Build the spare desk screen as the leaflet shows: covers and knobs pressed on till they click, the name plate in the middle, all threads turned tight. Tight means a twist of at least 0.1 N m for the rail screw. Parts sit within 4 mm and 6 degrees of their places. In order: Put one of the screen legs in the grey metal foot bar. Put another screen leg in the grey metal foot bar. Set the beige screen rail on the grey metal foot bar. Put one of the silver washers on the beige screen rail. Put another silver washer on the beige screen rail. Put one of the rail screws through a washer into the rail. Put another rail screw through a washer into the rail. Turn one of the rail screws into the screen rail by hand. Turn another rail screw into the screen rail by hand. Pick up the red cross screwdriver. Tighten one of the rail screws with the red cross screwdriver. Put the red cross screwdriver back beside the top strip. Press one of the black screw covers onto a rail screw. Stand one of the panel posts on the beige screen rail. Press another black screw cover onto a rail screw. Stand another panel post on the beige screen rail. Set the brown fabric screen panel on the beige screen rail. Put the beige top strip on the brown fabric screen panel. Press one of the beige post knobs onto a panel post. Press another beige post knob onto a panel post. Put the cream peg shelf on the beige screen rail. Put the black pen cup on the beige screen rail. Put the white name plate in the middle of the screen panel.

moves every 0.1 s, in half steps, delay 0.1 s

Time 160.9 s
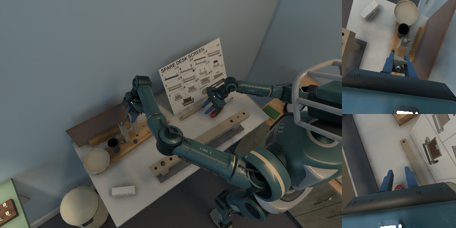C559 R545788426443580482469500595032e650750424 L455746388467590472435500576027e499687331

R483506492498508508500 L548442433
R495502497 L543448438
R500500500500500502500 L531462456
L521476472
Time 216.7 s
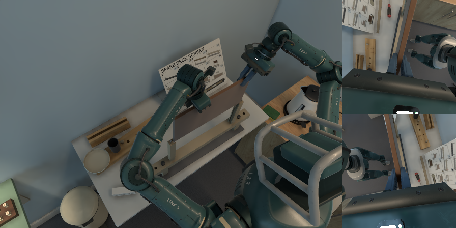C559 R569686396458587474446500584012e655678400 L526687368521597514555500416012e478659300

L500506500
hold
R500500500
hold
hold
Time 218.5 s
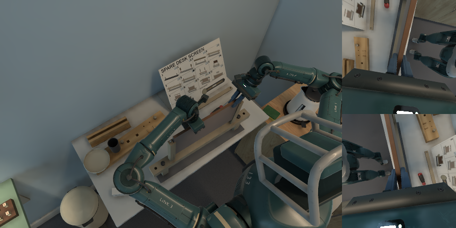C559 R569726396458587474447500585012e664693399 L526727368520597514555500416012e471675300

R502538500 L500536500
R500520500 L500520500
R500508500 L500508498
R500502500
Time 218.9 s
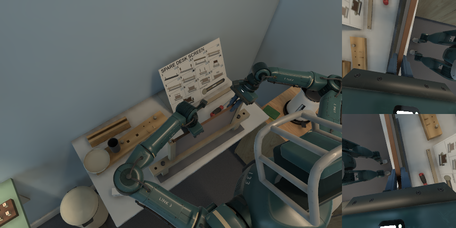C559 R569733396458587474447500585012e666696398 L526735368521597514555500416012e470679300

hold
hold
R500500500500500500512 L500500500500500500512
hold
hold
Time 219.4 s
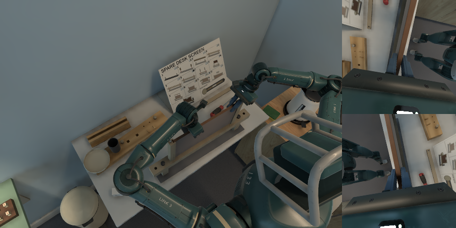C559 R569733396458587474446500584018e666696398 L526735368520597514555500416018e470679300

hold
R502494502 L498494500
R505484503 L497484497
R511470507e507484495 L493468496e499496496
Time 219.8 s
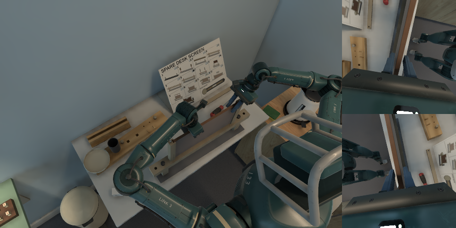C559 R570732397458587474447500585024e666696398 L526733368520597514555500416024e470679300

R520454511 L489452493e501474488
R524454514 L490450491e501470486
R520468513 L493460494
R512482509 L495478497
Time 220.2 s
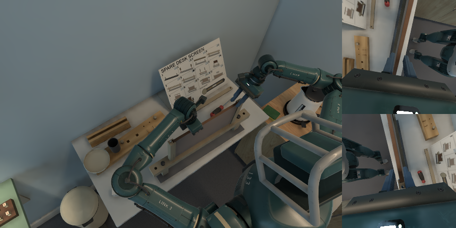C559 R574723399458587474447500585024e668693397 L524724366520597514555500416024e470674297

hold
L500498500
hold
hold
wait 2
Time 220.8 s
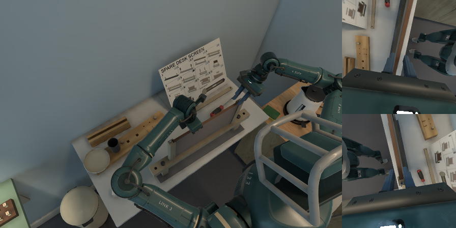C559 R575722399458587474447500585024e669692396 L524722366520597514555500416024e470674297

hold
R498500500
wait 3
Le503486497
Le510462492
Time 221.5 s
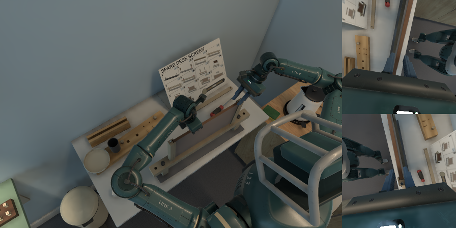C559 R574722399458587474447500585024e668692397 L524722366520597514555500416024e470673297

Le517446489
L500500500e521442490
Le523444491
Le526444492
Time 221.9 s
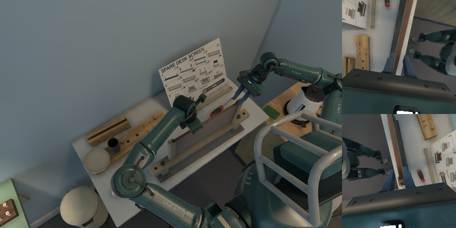C559 R575722399458587474447500585024e668692397 L524722366520597514555500416024e473664295

Le530446493
Le526460496
hold
R500500500
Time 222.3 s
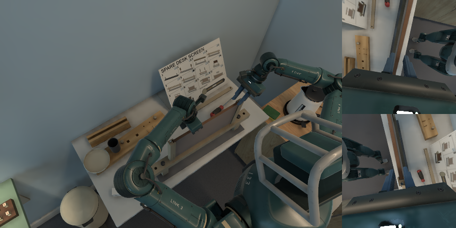C559 R575722399458587474447500584024e668693397 L524722366520597514555500416024e479653293

hold
hold
R500498500500500500518 L500500502500500500518
R500488500 L499496512
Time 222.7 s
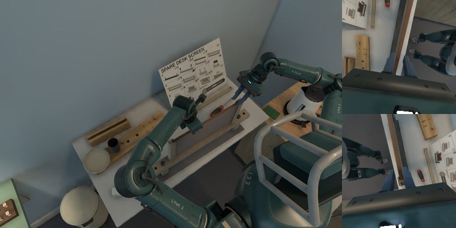C559 R575722399458587474447500584024e668692397 L524722366521597514555500416024e479653294

R501472504 L498490526500500502500
R503456521 L494484552
R506452544 L491484576498498502500
R509480570500498500500 L489504586497498503500
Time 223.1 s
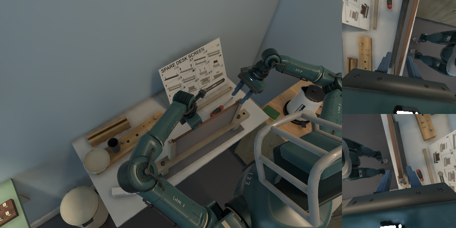C559 R575717401458587474447500585042e667691397 L523720372520597514555501416042e481653298

R514520583 L490534582
R513556579500498500500 L492566562499498504500
R510576566 L492588543499498504500
R508588553 L493598529499498504500
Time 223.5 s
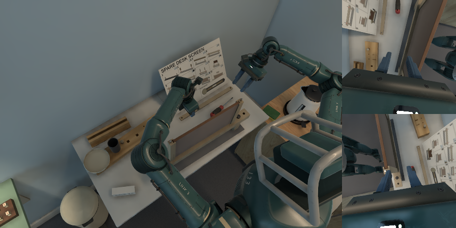C559 R578719417458587473445500584042e664692399 L521727389518598512556500417042e488660312

R507594549 L495602521
R508596545500498500500 L498602520500498502500
R506594544 L498600520500498502500
R506596544e483526504 L496596518499498504500
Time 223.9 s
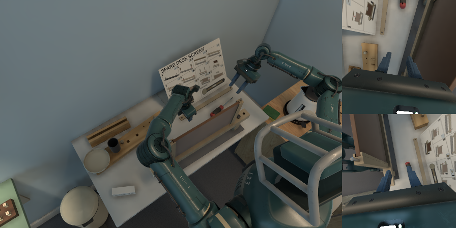C559 R580742429459587472444500583042e662700400 L520751395515598510557500418042e490674322

R507594543e478526505 L496586516
R506588538e476526505 L497564512500500502500
R506582536 L499540506
R504560528502500500500 L499516504
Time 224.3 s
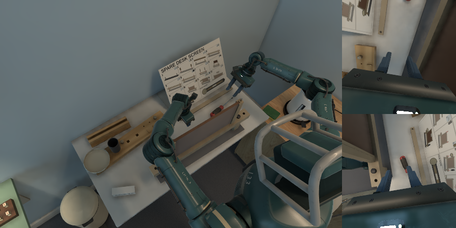C559 R581761438459587472444500583042e656706401 L519767398514599510557500418042e493683327

R502538517
R502516509
hold
hold
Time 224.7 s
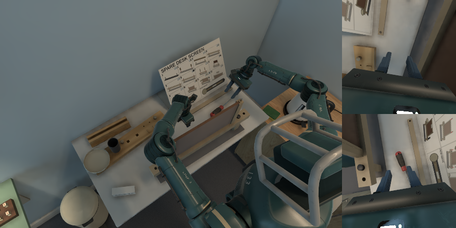C559 R582768441459587472444499583042e654708401 L519769398514599510557500418042e493684327

R500500500
hold
B504496500
B511489500
B518480500
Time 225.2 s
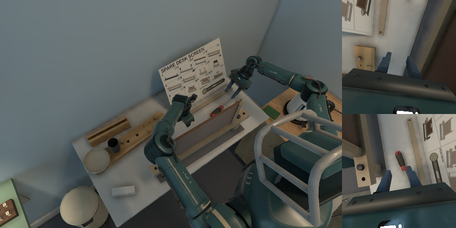C559 R582768443459587473444499583042e654708404 L520768399514599510557501418042e493683330

B524474500
B528470500
B530469500
B529469500
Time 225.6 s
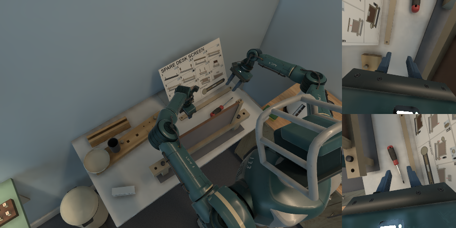C559 R586769458459587473444499583042e658708420 L523769415513599510557500418042e497683346

B526472500
B521477500
B514484500
B507492500
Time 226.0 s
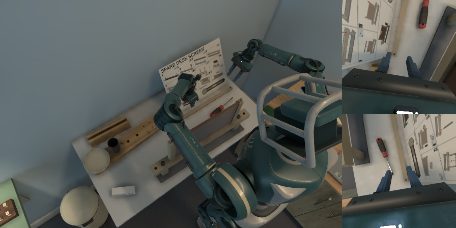C559 R589769474459587473444500583042e661708434 L527769430513599510557500418042e500683360

hold
hold
hold
hold
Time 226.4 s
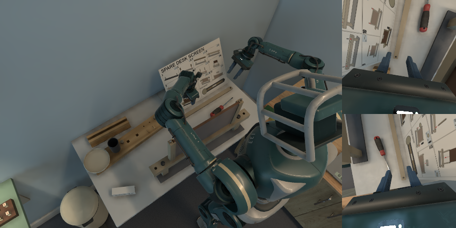C559 R589768475459587473444499583042e661708434 L527769431514599510557500418042e501683360

hold
hold
hold
R500514500 L500514500
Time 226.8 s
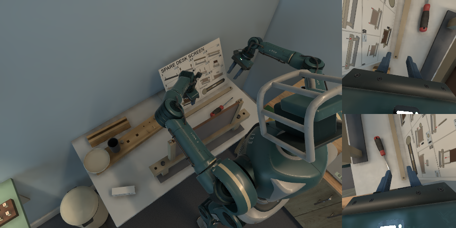C559 R590769475459587473444499583042e662708435 L527769431514599510557500418042e501683360

R500532500 L500532500
R498560500 L500560500
R498582502 L500582500
R498594502 L500594500
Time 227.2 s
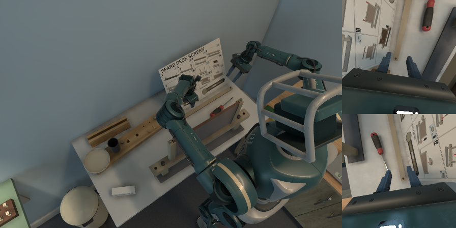C559 R590778475459587473444500583042e660711434 L527778431514599510557500418042e501688361

R498588502 L500590502
R498568500 L500568500
R500542500 L500542500
R500518500 L500518500
